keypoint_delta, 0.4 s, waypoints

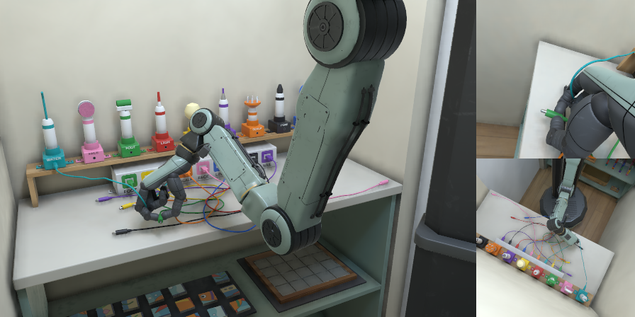R -195 499 912, 3 97 -25, -100 1 -10, 0, tips 22 49 127, 24 71 129, 9 54 75, -14 52 68. Base. Camera 533, -1 35 94, 100 2 0

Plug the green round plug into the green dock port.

R497534492499500504499500503t503518489i504482490m500500502r500500501 B500500500
